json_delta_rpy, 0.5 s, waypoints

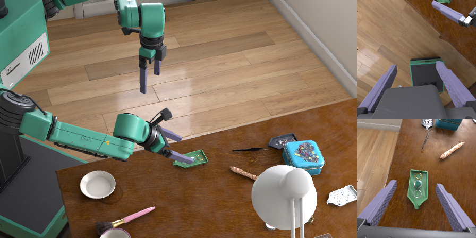R 674 -11 57, 52 53 -67, 71 -70 0, 80. L 512 89 185, 0 0 -100, 0 -100 0, 80. Camera 1002 -936 1198, -25 65 -72, 91 41 6

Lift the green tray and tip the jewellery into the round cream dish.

{"right": {"position": {"x": 5.7, "y": -3.4, "z": -41.8}, "rotation": {"roll": 0.0, "pitch": 0.2, "yaw": -0.3}, "grip": 0.74}, "left": {"position": {"x": 0.1, "y": 0.1, "z": -0.1}}}
